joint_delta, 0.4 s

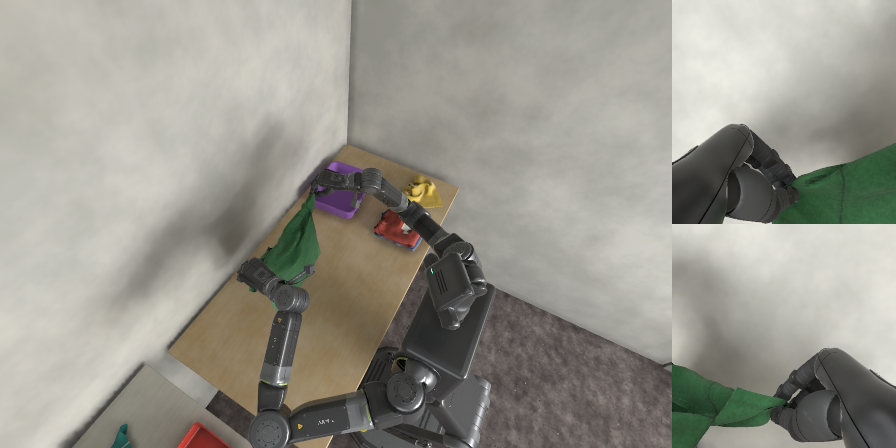R joints 54 40 -17 112 44 -74 20, 570 -243 438, 55 16 -82, 79 22 57, 0, tips 15 43 124, 21 56 126, 3 44 124, -13 47 121, -28 49 109. L joints 81 44 -60 117 33 -74 57, 564 126 441, 57 -9 -82, -81 14 -57, 0, tips 15 -39 125, 20 -52 126, 6 -50 127, -12 -47 121, -28 -49 109. Torso joints 346. Base. Camera 79 451 1383, 30 -52 -80, -86 -50 0

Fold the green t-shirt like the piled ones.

R499500501496501504497500t504532482i498478490m502493496r500500500l500500500 L500496498496499500499500t503466483i499518491m499511494r500500500l500499500 B503496501
